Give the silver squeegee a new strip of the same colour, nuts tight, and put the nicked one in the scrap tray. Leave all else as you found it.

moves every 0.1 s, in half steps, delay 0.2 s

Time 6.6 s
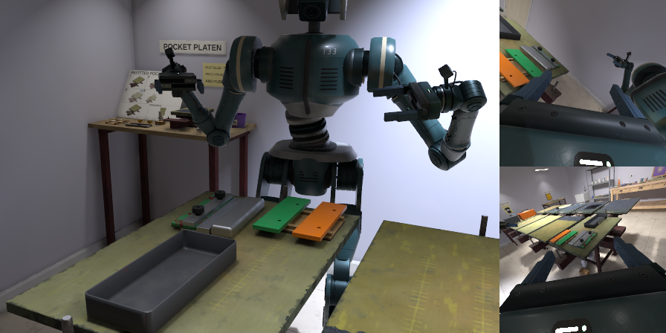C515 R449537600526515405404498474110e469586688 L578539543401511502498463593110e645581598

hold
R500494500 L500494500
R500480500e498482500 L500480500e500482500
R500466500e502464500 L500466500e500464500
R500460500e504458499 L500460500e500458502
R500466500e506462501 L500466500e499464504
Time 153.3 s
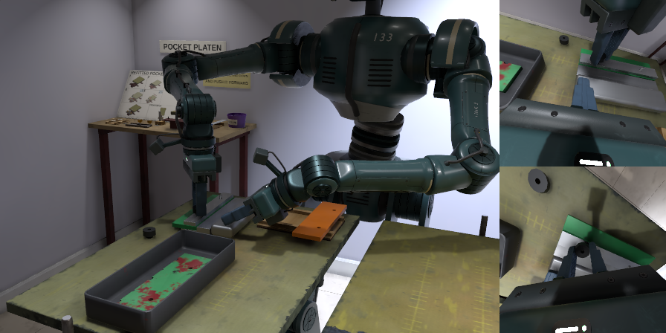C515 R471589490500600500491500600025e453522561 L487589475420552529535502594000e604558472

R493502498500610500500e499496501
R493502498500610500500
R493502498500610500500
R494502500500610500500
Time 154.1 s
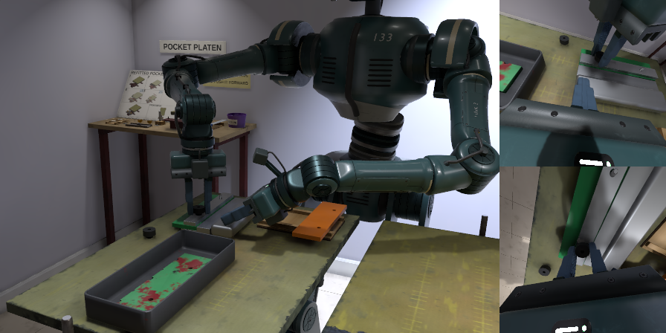C515 R471589490500600500600500499025e454524561 L487589475420552529535502594000e604558472

R497502500501610499500
R497502500501610499500e500502500
R499502499501610499500
R500502500501610499500
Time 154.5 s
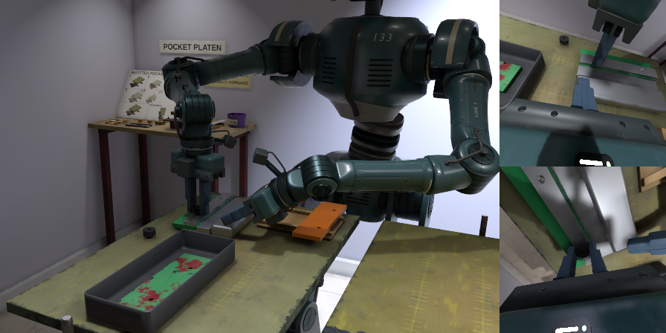C515 R470589490500600500566500425025e454525562 L487589475420552529535502594000e604558472

R499502499501610499500
R500502497500602500500e500502503
R497502497500564500500
hold
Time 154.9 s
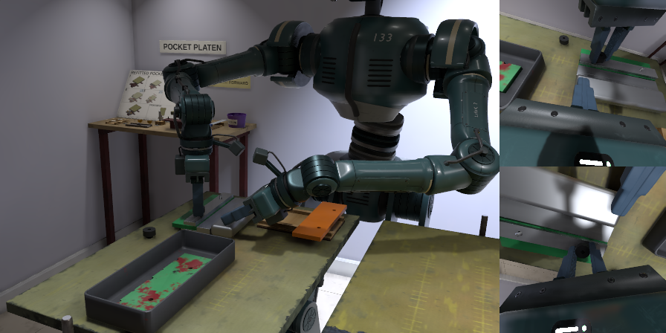C515 R471589490500600500491500400024e454527562 L487589475420553529535502594000e604558472

hold
hold
R499502496500542500500
R499502496500580500500
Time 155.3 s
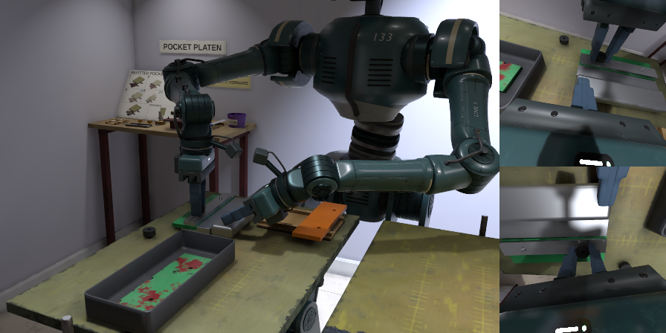C515 R471589490500600500482500402023e454527562 L487589475420553529535502594000e604558472

R499502496500594500500
R499502496500590500500
R497502497499558499500e499498501
R496502496
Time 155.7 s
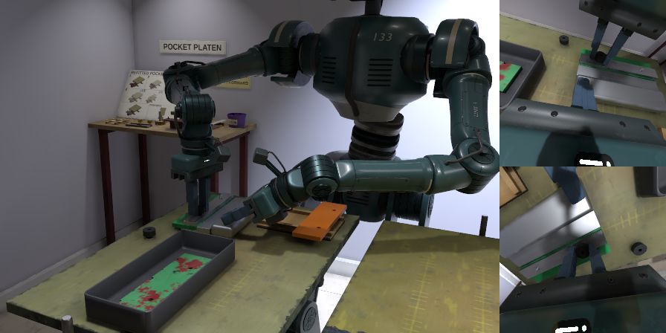C515 R471589490500600500429500430024e454529562 L487589475420553529535502594000e604558472

hold
hold
R494502497501504499518
hold
hold
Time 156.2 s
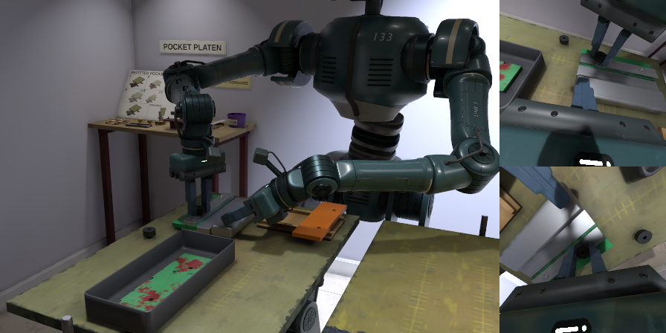C515 R471589490500600499423500436024e454528562 L487589475420553529535502594000e604558472

hold
hold
hold
R497490497500498500500
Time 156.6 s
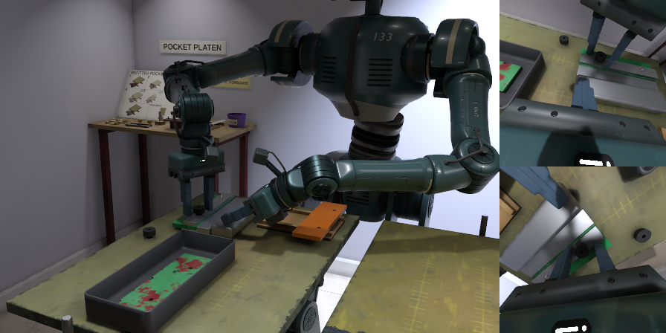C515 R471589490501600500422500437042e454528562 L487589475420553529535502594000e604558472

R494466494500492500500
R486460488501468501500
R474476478501434501500
R467492471501414499500
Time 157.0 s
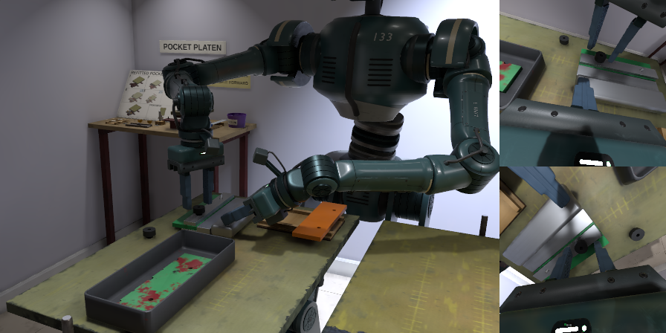C515 R469583489500600499429500429042e454526562 L487589475420553529535502594000e604558472

R465500469501408499500
R465504469500406500500
R465504469500406500500e511488476
R463504469500406500500e512488475
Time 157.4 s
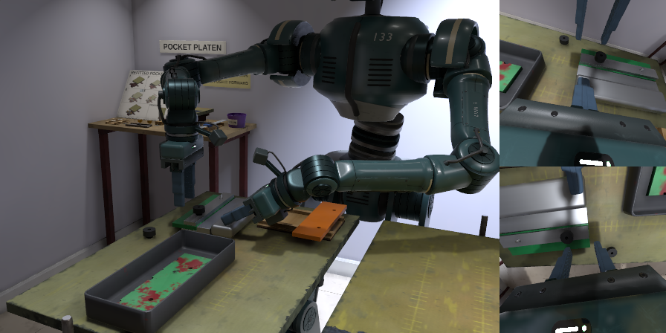C515 R463582483500600500490500400042e456524557 L487589475420553529535502594000e604558472

R463502469500404500500e513492473
R464504471500404500500e515494472
R465504469500406500500e518492472
R465506469500406500500
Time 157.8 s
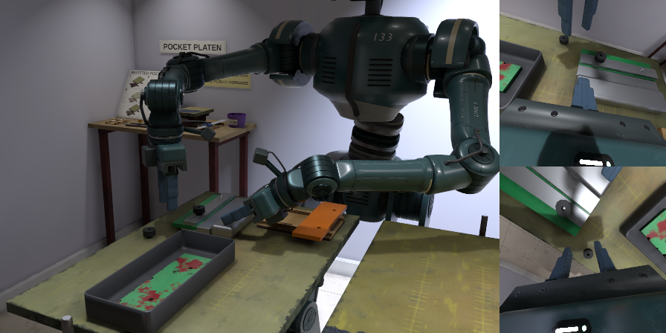C515 R455581477500600500558500419042e459522551 L487589475420552529535502594000e604558472

R465508469500406500500
R470522474500422500500
R481542483500450500500
R489542491501474501500
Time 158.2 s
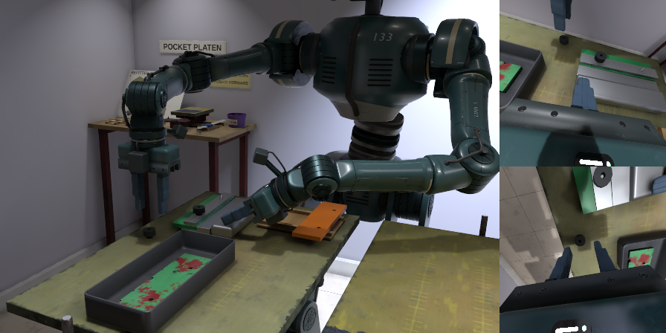C515 R448583472500600500596500472042e464522544 L487589475420553529535502594000e604558472

R493522496
hold
hold
R501526507500500497500
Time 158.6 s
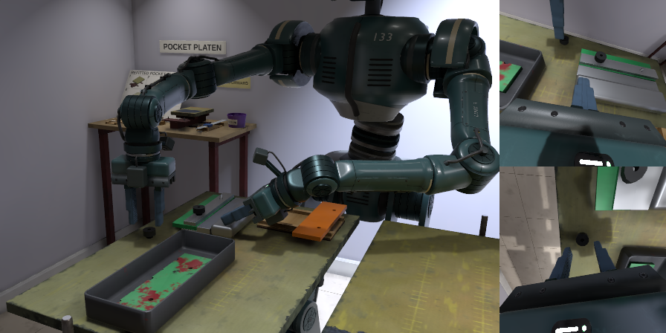C515 R447588471499600500599501484042e466524542 L487589475420553529535502594000e604558472

R504544516
R501544510
R499534501
R497520497
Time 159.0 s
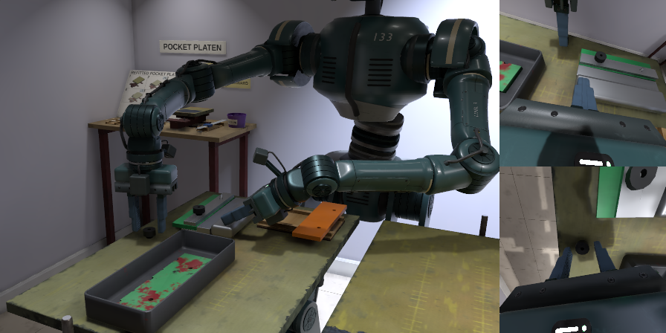C515 R448594474500600500599500484042e465528545 L487589475420553529535502594000e604558472

hold
R497508497
hold
R497508497499500499460
R497508497500500497460
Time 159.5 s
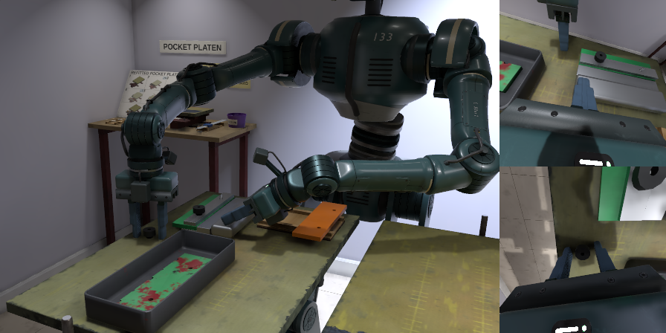C515 R448596473500600500599500484042e466529544 L487589475420553529535502594000e604558472

R499508499501500499461
hold
hold
hold
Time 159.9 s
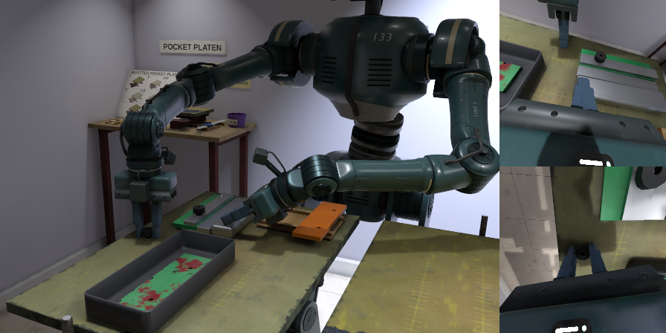C515 R447596474500600500599500484023e465529545 L487589475420553529535502594000e604558472

R500502497
R500476497
R499446499501496499500e486466508
R504434510501472499500
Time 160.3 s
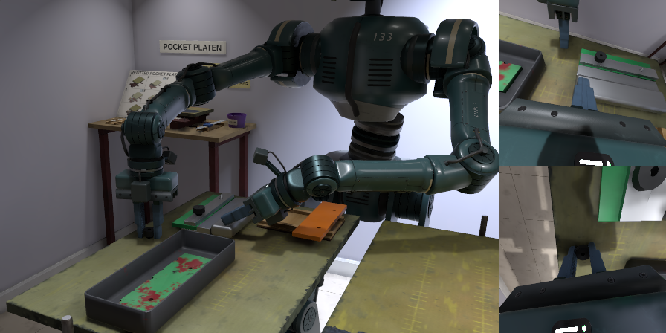C515 R448594474500600500599500484023e465528545 L487589475420552529535502594000e604558472

R514444523501446499500
R522470535500422500500
R526492542500404500500
R529504545501398499500e473496545
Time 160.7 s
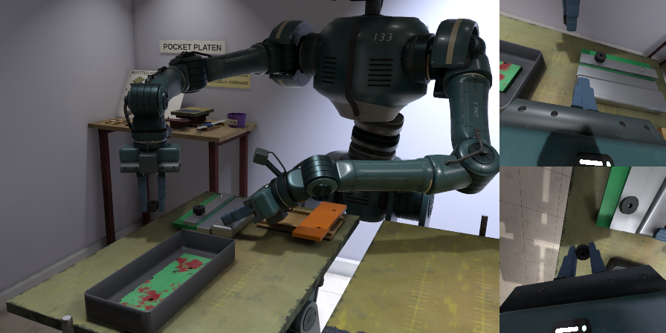C515 R451582479500600500598500522023e458521552 L487589475420553529535502594000e604558472

R529506545503398497500e478494540
R527504543501398499500e479494545
R527504543501398499500e482496542
R529504545501398499500e485496536
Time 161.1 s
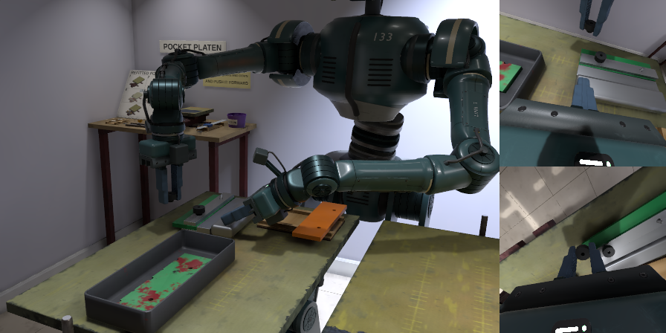C515 R458582489500600500554500584023e453520563 L487589475420552529535502594000e604558472

R529504545501398499500e486496535
R527504543501398499500
R527504543501398499500
R527504543501398499500
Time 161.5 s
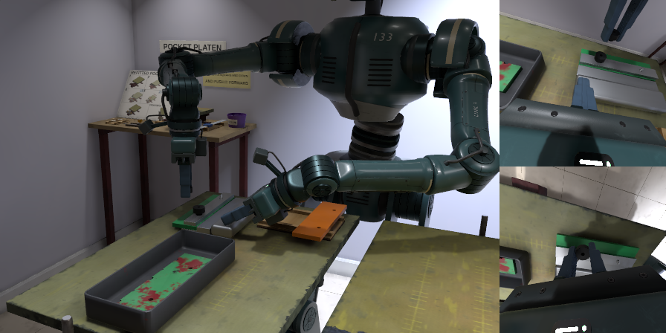C515 R465582499499600500478500598023e449520571 L487589475420552529535502594000e604558472

R527504543501398499500
R529504545501398499500e492490532
R529504545501398499500
R529502542501398499500
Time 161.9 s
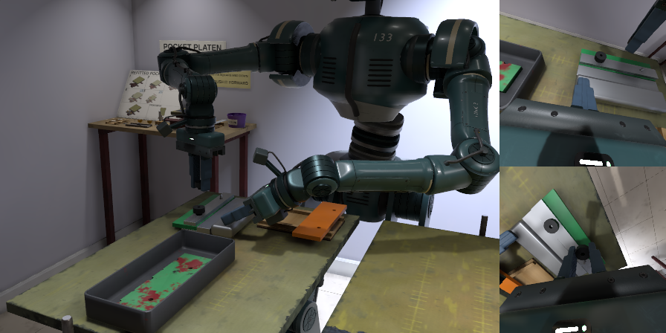C515 R472582510499600500415499553023e447519579 L487589475420553529535502594000e604558472

R527506540501402499500
R520520533501418499500
R514530523501442499500
R507524510499470499500
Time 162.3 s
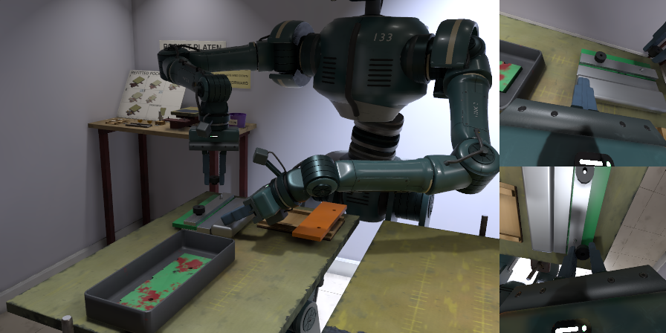C515 R479583519499600500401499484023e447519585 L487589475420553529535502594000e604558472

hold
R497504497501500499500
R497502497
hold
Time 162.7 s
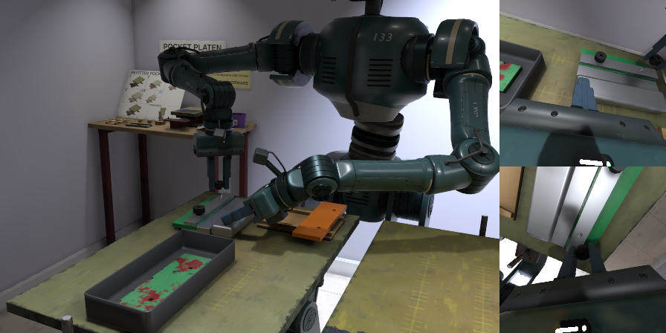C515 R480586521499600499404499471023e447520586 L487589475420553529535502594000e604558472

R497502494500500500500
R502504476
R508508462501500499500
R505514470e505500468
R500520486
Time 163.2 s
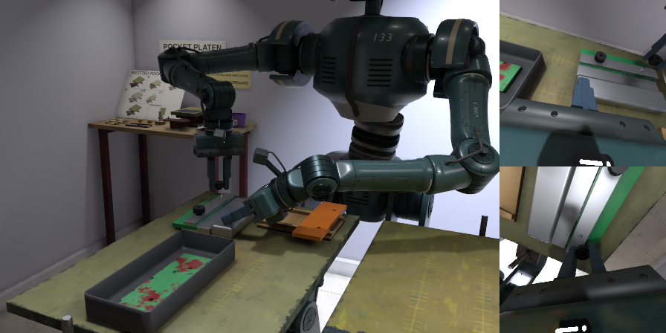C515 R481586518500600500404499471023e447520582 L487589475420553529535502594000e604558472

R497520494
R497520497500508500500
R497520497500550500500
R497512497500594500500
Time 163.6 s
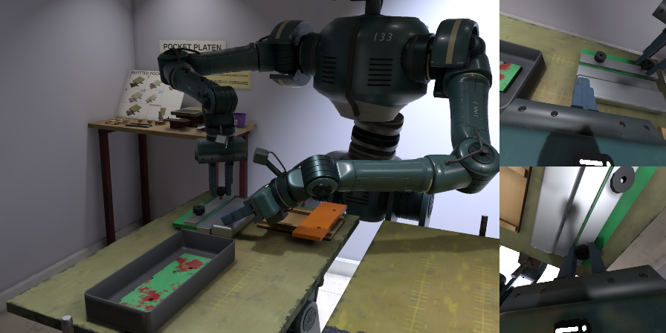C515 R481588515500600500404500472023e448521580 L487589476420553529535502594000e604558472

R496510496500612500500
R496510496500618500500
R496510496500618500500e500506503
R497510497500618500500e500504503
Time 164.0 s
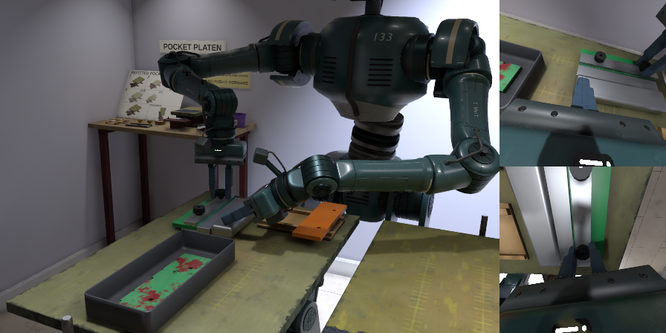C515 R481590515500600500408500540023e448523581 L487589476420553529535502594000e604558472

R497510497500618500500e501508501
R499510496500618500500
R499510496500618500500
R499510496500618500500
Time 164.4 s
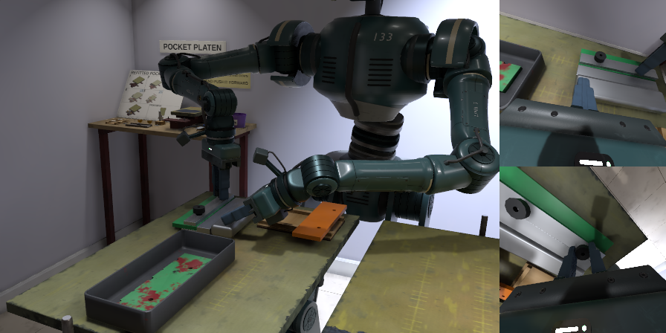C515 R481590515500600500474500596023e448525581 L487589476420553529535502594000e604558472

R499508496500618500500
R499508496500618500500e501508501
R499508496500620500500e501506499
R500506494501618499500
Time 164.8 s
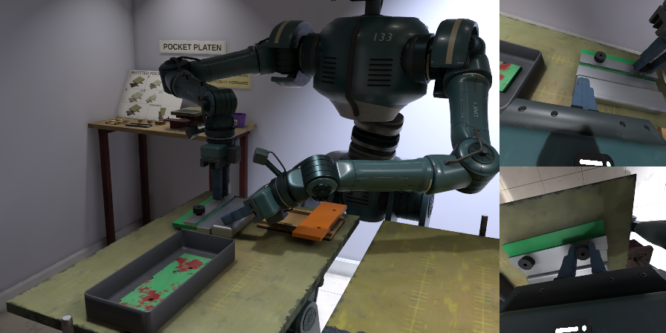C515 R481590516500600500559500581023e448527582 L487589476420553529535502594000e604558472

R499506493501618499500
R499506493500618500500
R499504493500618500500
R499504493499618499500e503508500
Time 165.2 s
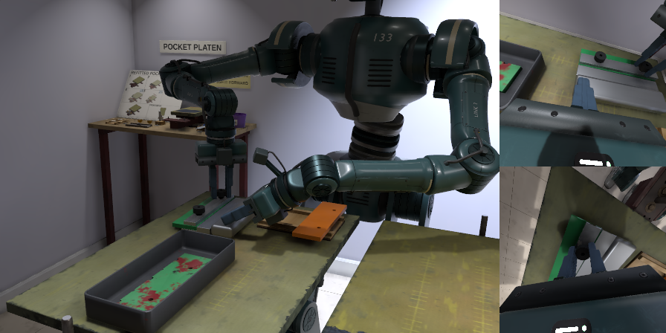C515 R481590516499600500600501504023e449529582 L487589476420553529535502594000e604558472

R499504493499618499500
R499502493499620499500
R497502491499620499500
R497502491499618499500e503508500
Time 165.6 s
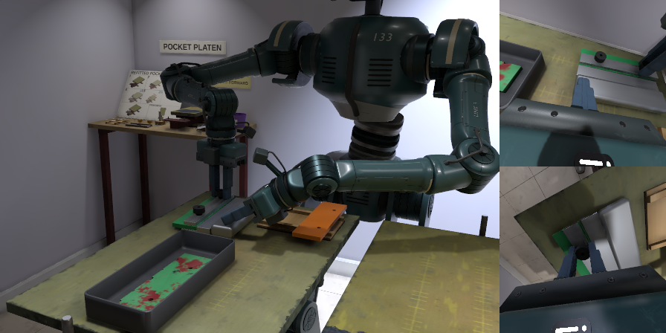C515 R481590516499600500566500425023e449532582 L487589475420553529535502594000e604558472

R497502491500618500500e501508501
R496502493500618500500e503510500
R496502493499618499500e503512503
R496500493499612499500e504512502
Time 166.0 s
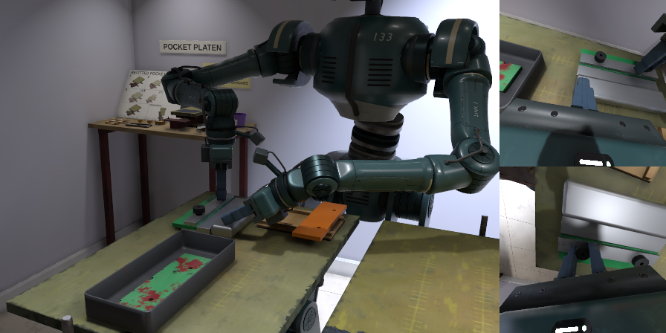C515 R481590516500600500482500402023e450534583 L487589475420553529535502594000e604558472

R496500493500570500500e503508500
Re500502500
hold
hold
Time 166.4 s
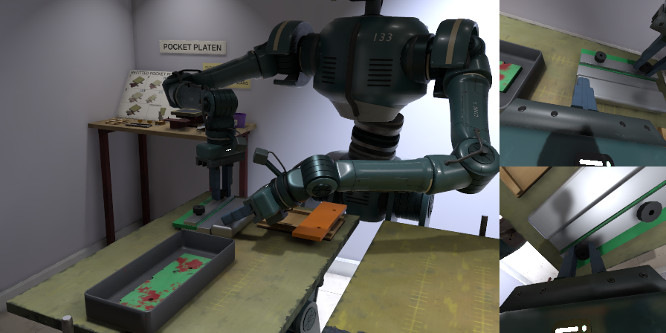C515 R481590516500600500427500432023e450536583 L487589475420553529535502594000e604558472

R497500494499452499511
R497500494499402499500
R497498494500384500500
R496500498500382500500e496480496
